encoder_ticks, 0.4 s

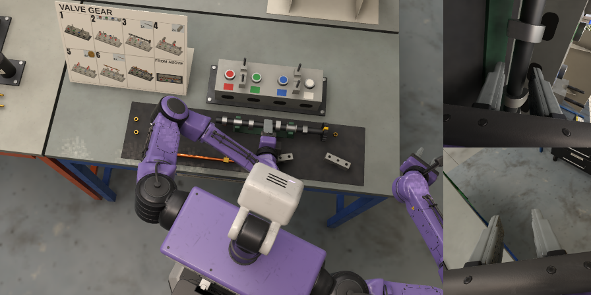R joints 89 75 67 113 3 58 74, 594 -383 115, 79 -21 -57, -26 -97 0, 39. L joints 66 28 71 113 -44 129 161, 487 104 43, 82 31 -47, 44 16 88, 34. Torso joints 810. Base. Camera -54 6 1448, 28 14 -95, 45 -89 0
3066,2897,2815,3335,2083,2714,2885,39,2799,2362,2861,3336,1550,3511,3878,34,810,0,0,2048

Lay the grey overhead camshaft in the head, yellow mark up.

3067,2898,2815,3336,2084,2714,2884,39,2791,2368,2872,3327,1555,3491,3881,30,810,0,0,2048
